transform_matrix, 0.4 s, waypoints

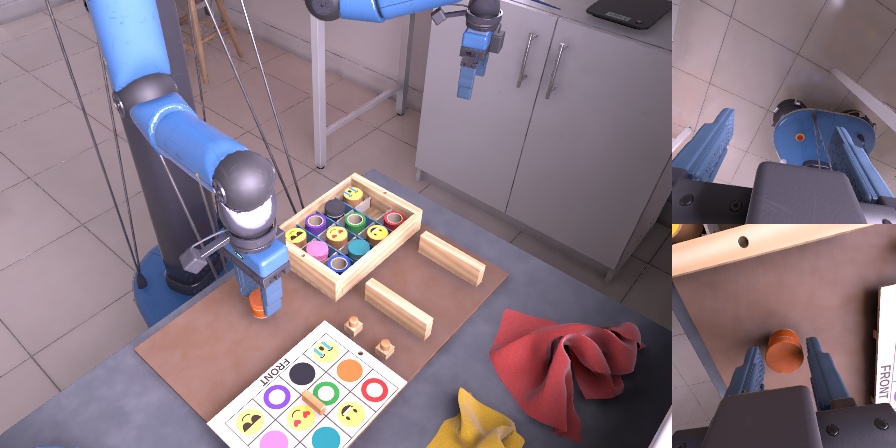R 354 -360 804, 0 0 -100, 95 -32 0, 44. L 481 300 855, 0 0 -100, 0 -100 0, 94. Base. Camera 702 -821 1490, -31 65 -69, 90 43 0
right matrix: 0.319 0.948 -0.001 0.354 0.948 -0.319 0.000 -0.360 0.000 -0.001 -1.000 0.804; gripper: 0.044
left matrix: 1.000 0.000 0.000 0.481 0.000 -1.000 0.000 0.300 0.000 0.000 -1.000 0.855; gripper: 0.094
base: 0.000 0.000 0.000

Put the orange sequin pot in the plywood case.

right matrix: 0.319 0.948 0.001 0.354 0.948 -0.319 -0.001 -0.360 0.000 0.001 -1.000 0.804; gripper: 0.041
left matrix: 1.000 0.000 -0.001 0.481 0.000 -1.000 0.000 0.300 -0.001 0.000 -1.000 0.855
base: 0.000 0.000 0.001
